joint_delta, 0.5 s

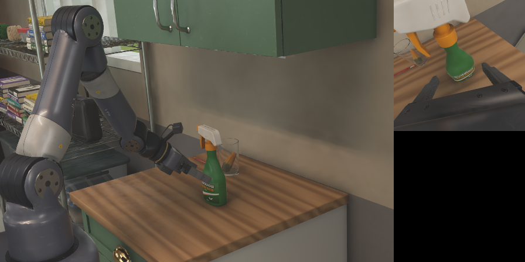R joints -20 37 113 61 -31 147, 546 77 100, 76 -19 -62, -25 -97 0, 106. Torso joints 583. Camera -237 -1163 649, 51 81 -28, 83 -55 -8

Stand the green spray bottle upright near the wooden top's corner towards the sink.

R543582437396508565491
